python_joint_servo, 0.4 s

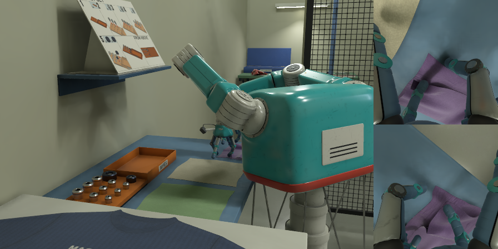R joints 103 30 -100 68 -70 72 22, 557 -88 23, 0 0 -100, -85 -53 0, 40, tips 0 -27 123, 96 0 108, 0 27 123, -91 0 113. L joints 122 29 -118 100 -60 48 105, 423 52 14, -1 -1 -100, 87 49 -1, 41, tips 0 28 123, 93 0 111, 0 -27 123, -92 0 112. Torso joints 313. Base. Camera -841 983 488, 84 -50 -22, -51 -86 -1
right.servo_j([1.798, 0.519, -1.741, 1.181, -1.215, 1.253, 0.376])
right.gripper.move(0.040)
right.move_thumb(0.000, -0.027, 0.123)
right.move_index(0.096, 0.000, 0.108)
right.move_middle(0.000, 0.027, 0.123)
right.move_ring(-0.091, 0.000, 0.113)
left.servo_j([2.123, 0.505, -2.066, 1.753, -1.056, 0.844, 1.827])
left.gripper.move(0.041)
left.move_thumb(0.000, 0.028, 0.123)
left.move_index(0.093, 0.000, 0.111)
left.move_middle(0.000, -0.027, 0.123)
left.move_ring(-0.092, 0.000, 0.112)
torso.move(0.313)
base.move(0.000, 0.000, 0.000)

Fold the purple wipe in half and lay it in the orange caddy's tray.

right.servo_j([1.787, 0.552, -1.739, 1.226, -1.234, 1.242, 0.299])
right.gripper.move(0.041)
right.move_ring(-0.094, 0.000, 0.110)
left.move_index(0.097, 0.000, 0.108)
left.move_ring(-0.096, 0.000, 0.108)
